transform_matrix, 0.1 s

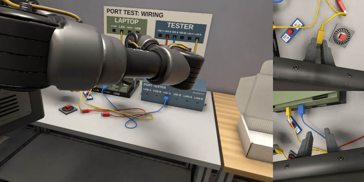R 580 5 100, 26 52 -81, 52 -78 -33, 28. L 457 157 84, 16 -20 -97, -98 -13 -14, 12. Base. Camera -66 -561 476, 75 52 -42, 59 -81 6
right matrix: 0.811 0.523 0.262 0.580 0.338 -0.785 0.520 0.005 0.477 -0.333 -0.813 0.100; gripper: 0.028
left matrix: 0.099 -0.982 0.159 0.457 -0.971 -0.130 -0.200 0.157 0.217 -0.135 -0.967 0.084; gripper: 0.012
base: 0.000 0.000 0.000

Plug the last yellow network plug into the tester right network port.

right matrix: 0.816 0.559 0.146 0.586 0.363 -0.693 0.623 -0.047 0.449 -0.456 -0.769 0.105
left matrix: -0.045 -0.971 0.234 0.481 -0.966 -0.017 -0.258 0.113 0.255 -0.237 -0.937 0.087; gripper: 0.000
